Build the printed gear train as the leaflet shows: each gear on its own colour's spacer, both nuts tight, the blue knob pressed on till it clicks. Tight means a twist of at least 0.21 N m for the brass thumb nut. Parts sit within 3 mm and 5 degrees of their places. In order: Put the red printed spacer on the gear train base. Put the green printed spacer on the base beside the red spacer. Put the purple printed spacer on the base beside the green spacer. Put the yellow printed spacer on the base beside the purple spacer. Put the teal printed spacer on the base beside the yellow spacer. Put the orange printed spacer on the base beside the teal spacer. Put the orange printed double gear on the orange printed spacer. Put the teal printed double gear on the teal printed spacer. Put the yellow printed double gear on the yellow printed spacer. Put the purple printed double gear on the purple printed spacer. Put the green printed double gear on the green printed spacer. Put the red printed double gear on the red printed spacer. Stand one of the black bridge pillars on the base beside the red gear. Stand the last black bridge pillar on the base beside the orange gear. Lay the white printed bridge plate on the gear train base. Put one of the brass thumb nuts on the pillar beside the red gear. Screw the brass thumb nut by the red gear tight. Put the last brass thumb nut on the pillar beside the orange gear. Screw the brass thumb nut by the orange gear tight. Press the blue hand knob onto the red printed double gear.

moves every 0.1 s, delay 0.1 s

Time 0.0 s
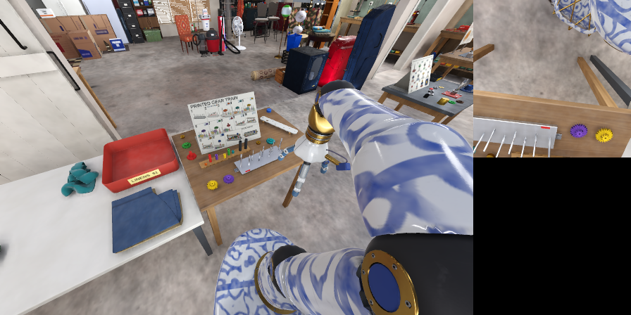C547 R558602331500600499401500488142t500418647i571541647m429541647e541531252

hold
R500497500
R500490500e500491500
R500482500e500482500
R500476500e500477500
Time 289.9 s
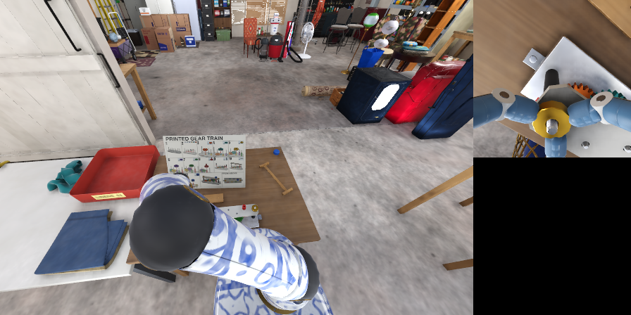C547 R461669322501600499597500523022t500479631i513515630m487511631e487549271

R498499501500504500500i488483488m514479483
R498499501500504500500
Rt500517489i490482488
R498499502500504499500i489481487m517485484
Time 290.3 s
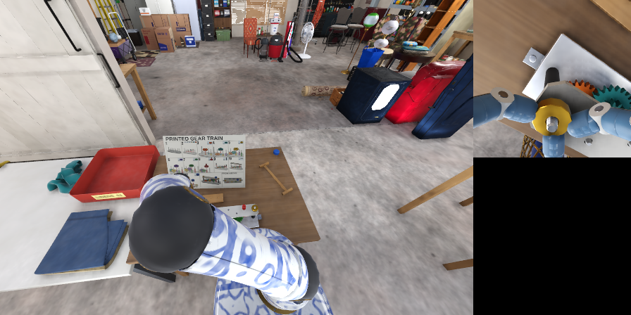C547 R461669322500600499598500517021t500479631i508517630m486506631e487549270

R499499502500506499500i490480487m518492485
R499499502500508500500i490479486m519492485
R499499502500509500500
R498500503500508500500t500517488i489477485m518493485
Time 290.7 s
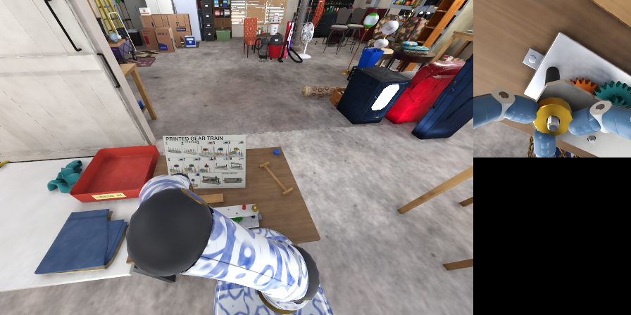C547 R461669321500600499599500510021t500479631i510517630m485502630e487549270

R498500503500505500500
hold
Rt500516489i488476485m517493486
hold
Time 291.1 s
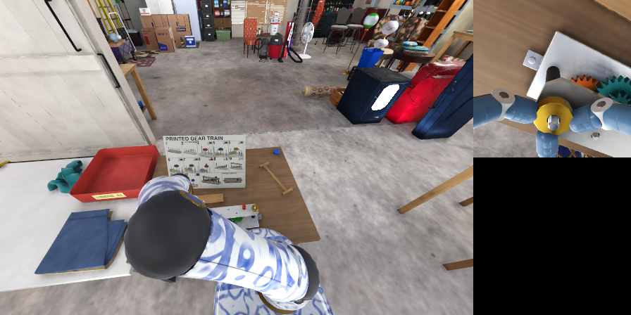C547 R461669321500600499600500503020t500479631i512516631m487503630e486550269

R499499504t500511493i491483491m512495492
Rt500503498i497496498m503499498
Rt500499500i499500500m499500500
R499498503i501500500
R499497503t500499499i502500500m500500499
R499494502t500498499i503500500m500500499
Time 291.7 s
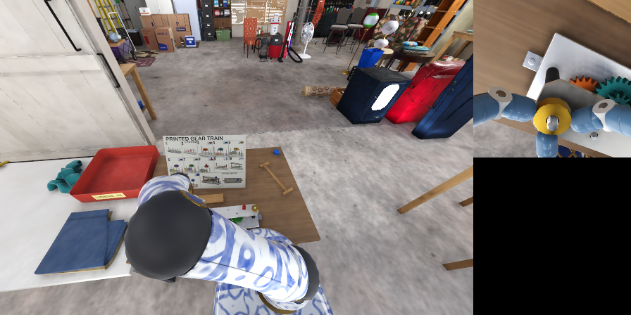C547 R461668322500600499600500503026t500477632i512518631m483505632e487549269

R500490501t500493501i507501500m494505499
R500485500t500493501i511499501m492509499
R500483500t500496501i509498501
R500485500i506497501m496505501
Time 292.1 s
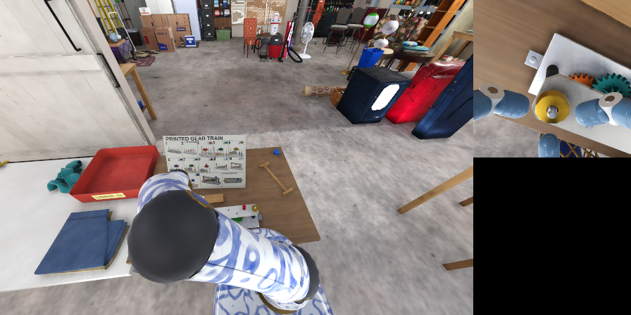C547 R461663322500600499600500503039t500471632i521518632m477511631e489548268

R501489500t500501500
Rt500501500
R500498500i501499500
Rm501500500
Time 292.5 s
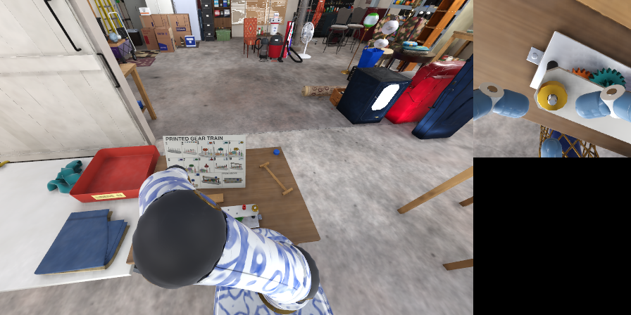C547 R461659322500600499600500503042t500471632i525515632m474514632e492546267

hold
Rt500499501i501500501m500500501
Rt500491508i508504508m492504508
Rt500476515i523513515m477513515
Rt500462513i536521513m464521513
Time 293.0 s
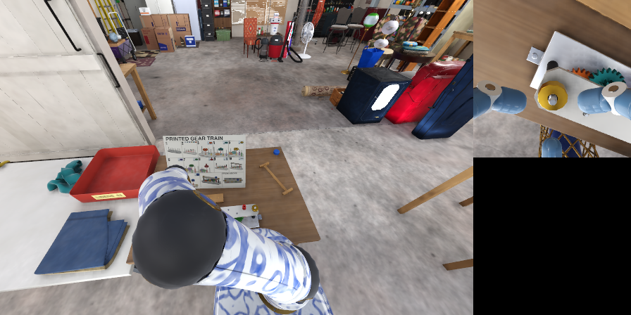C547 R461659322500600499600500503053t500465638i530517638m470517638e492546267

Rt500463506i532519506m468519506
Rt500474499i523514499m477513499
Rt500485498m488507498
hold
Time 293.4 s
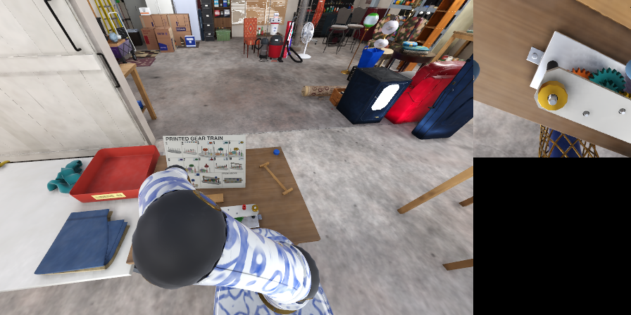C547 R461659322500600499600500503140t500423647i568539648m432539647e492546267

hold
Rt500507500i498498500m504498500
Rt500513500i492495500m509495500
R500500501t500511499i490494500m510494500
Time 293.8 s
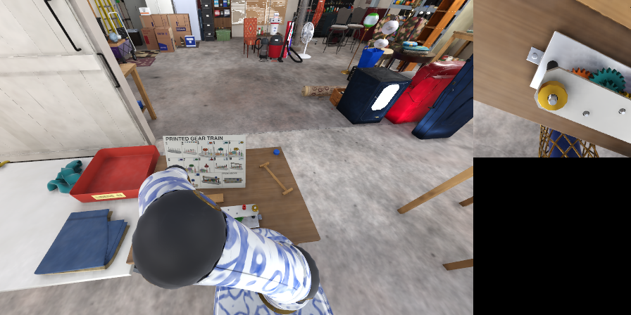C547 R461659322500600499600500503141t500423648i569539647m432539647e492546267

Rt500508499i491495499m510495499
Rt500506500i491495500m510495500
Rt500505500i490495500m510494500
Rt500505500i490494500m511494500
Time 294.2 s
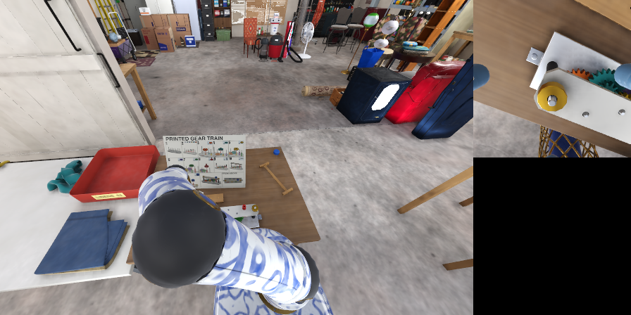C547 R460659322500600499600500503113t500435647i556532647m445532647e492546267

Rt500506500i490494500m510494500
Rt500507500i490494500m510494500
Rt500508500i490494500m510494500
Rt500508500i490494500m510494500
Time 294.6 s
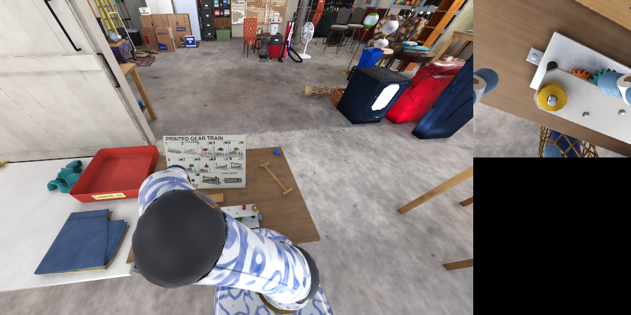C547 R460659322500600499600500503088t500442647i543525647m457525647e492546267

Rt500509500i490494500m510494500
Rt500509500i489494500m510494500
Rt500510500i489494500m510494500
Rt500512500i495497500m504497500
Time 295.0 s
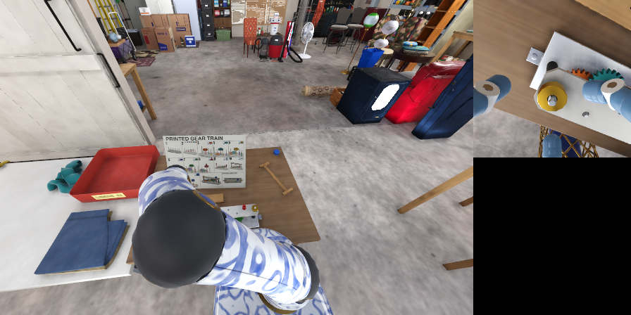C547 R460659322500600499600500503062t500454647i531518647m470518647e492546267

Rt500512500i495497500m505497500
Rt500513500
Rt500504499i492495498m508496498
Rt500512495i482489492m518490492
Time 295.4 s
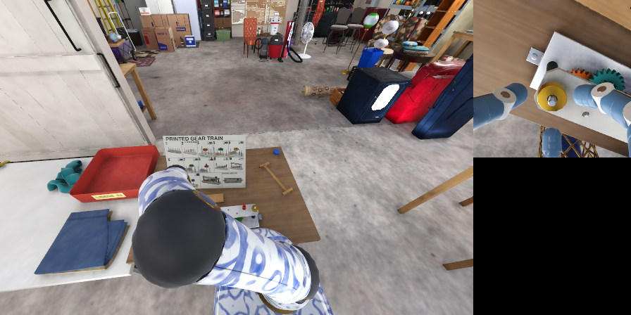C547 R460659322500600499600500503042t500469647i525514647m475514647e492546267

Rt500503499i497499499m502499499
Rt500500501i506504502m494504502
hold
hold
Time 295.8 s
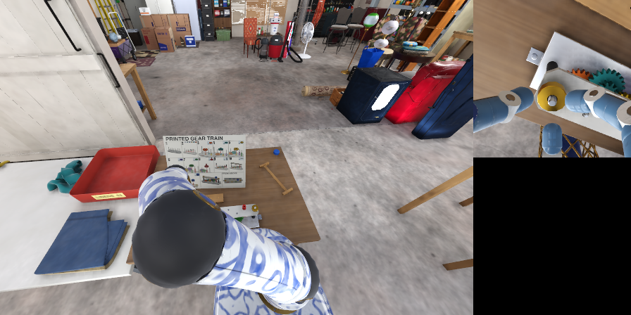C547 R460659322500600499600500503034t500473646i520512645m479512645e492546267

R501500501
hold
R500500501
hold
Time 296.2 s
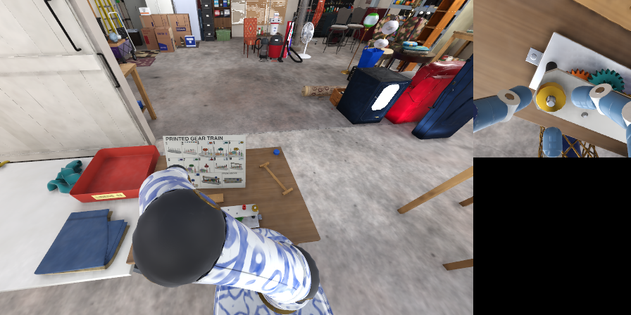C547 R461659322500600499600500503039t500472646i524514646m476514646e492546267

R500501500
R500502500
R500504500
R500506500501500500500
R500507500
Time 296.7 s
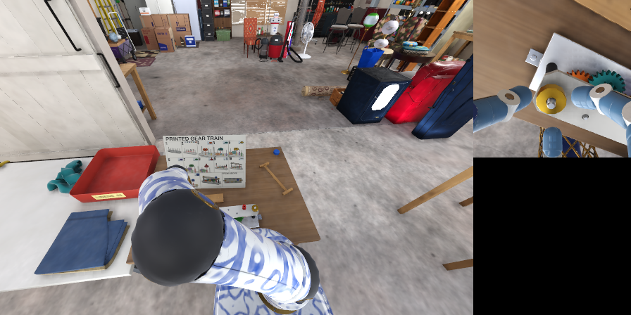C547 R461660322500600499600500503039t500472646i524514646m476514646e491546268

R500508500
R501508500
R501507500
R500504500
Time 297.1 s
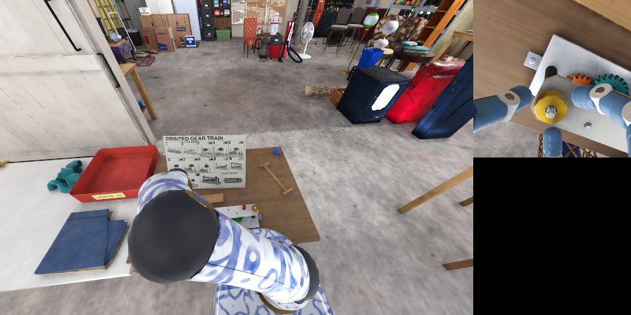C547 R461664322500600500600500503039t500472646i524514646m476514646e489548268

hold
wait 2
Rt500504500i496498500m503498500
hold
Rt500504500i496498500
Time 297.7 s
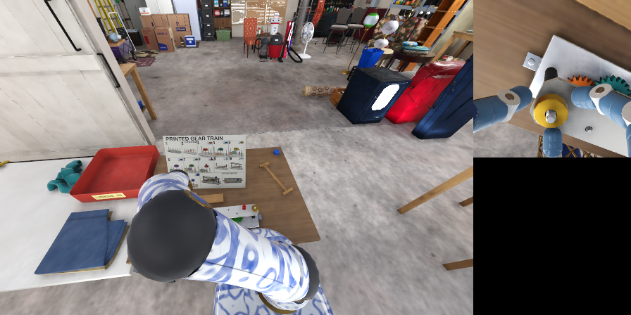C547 R461665323500600500600500503038t500473646i523514646m477514646e489548268

Rt500504500i496498500m503498500
Rt500504500i496498500m503498500
Rt500502500i496497500m503498500
Rt500499500i501500500m503498500
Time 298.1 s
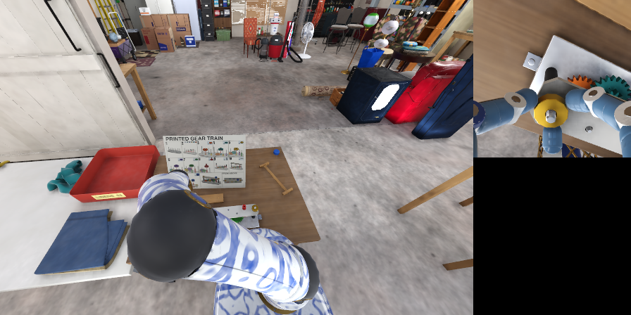C547 R461665323500600500600500503028t500477647i518511647m481511647e489548268

Rt500507497i492495496m507496497
Rt500518491i479487487m520488488
Rt500522489i474485483m524486484
Ri476486484m523486485
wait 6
R500498499500504500500
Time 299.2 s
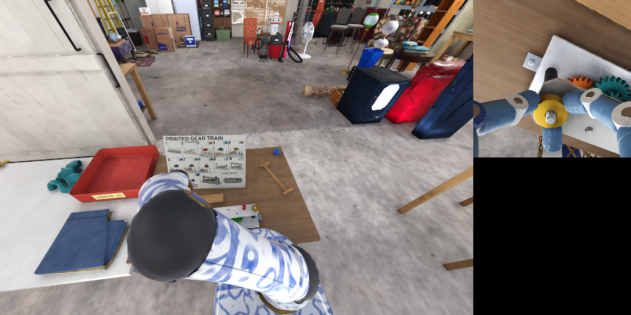C547 R461665323500600500600500503024t500479646i516510646m483510645e488548268

R500498499500508500500
R500499500500509500500
R500499500500509500500t500521489i475485483m523484484
R500498500500510500500t500523488i472485481m525482482
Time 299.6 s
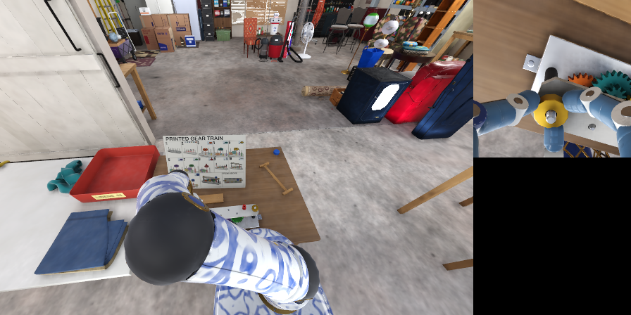C547 R461665322500600500600500492023t500479646i517509646m484512645e488549268

R500498500500510500500t500525486i469484478m527480479
R500499500500510500500t500527484i466483474m528478476
R500499500500509500500
R500498500500507500500i465485475m527476477
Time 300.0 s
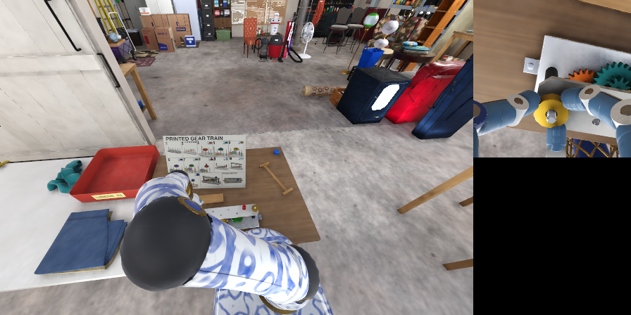C547 R461665322500600500598500479023t500480645i518507645m486513645e487549267

R500498500500505500500m526475477
R500498500499504500500i464486475m525474477
R500498500499504500500
R500498500500504500500i464488475m525473477
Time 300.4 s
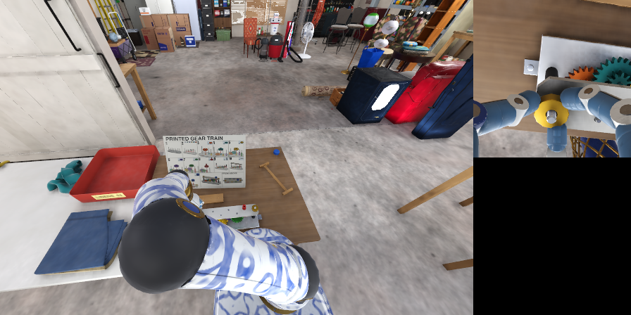C547 R461665322500600499596499472023t500480645i518506645m486513645e487550266

R500498499500504500500
R500498499500503500500i464489475m526472476
R500499499500503500500e497502496
R500498499500504500500
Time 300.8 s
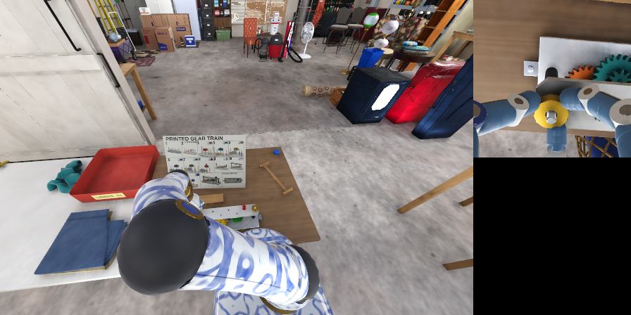C547 R461665322500600499595500468023t500480645i518506645m485513645e486550266

R500498499500504500500t501527485i463490475m525471476
R500499499500504500500
R500499499500504500500t501527485i462491475m524469475
R500498499500504500500
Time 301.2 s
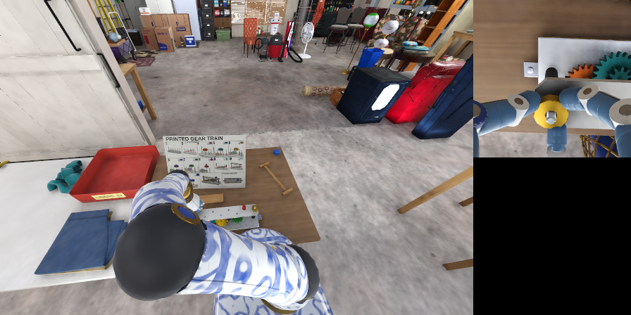C547 R460665322500600500593500463023t500480645i517506645m486514645e485551265

R500500500500500500500t501527485i462493475
hold
Rt501527484m524468474
hold
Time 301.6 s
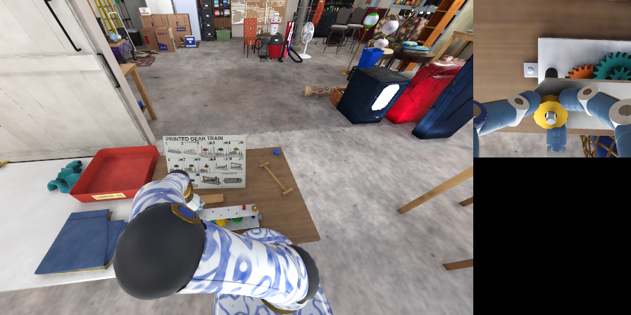C547 R461665323500600500593500464022t500480645i517506645m485513645e485551265

Rt501527485i462494475m524467474
Rt501522489i468494481m521472480
R500499499t500509497i488497495m509488495
R500498499t500499500i501500500m500500501
Rm499500500
R500498500t500499499i500502499m498500499
R500494500t500499499i500502499m498500499
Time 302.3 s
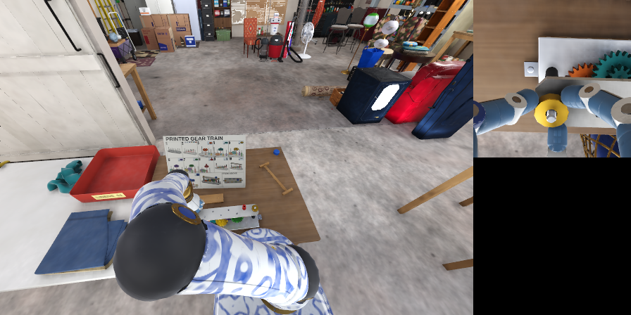C547 R461665323500600500593500463027t500478646i520506646m484515646e486551265

R500489500t500495500i504504500m495501500
R501483499t500494501i506506501m493501501
R501480500i505506501m494500501
R500485500
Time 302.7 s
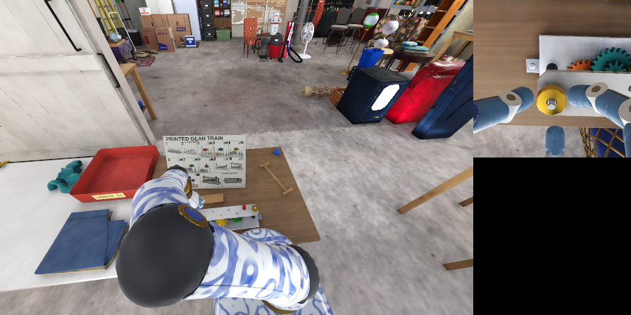C547 R461659322500600500593500463038t500473646i524511646m478516646e488549264

Ri501502500m498499500
Ri500501500
hold
hold
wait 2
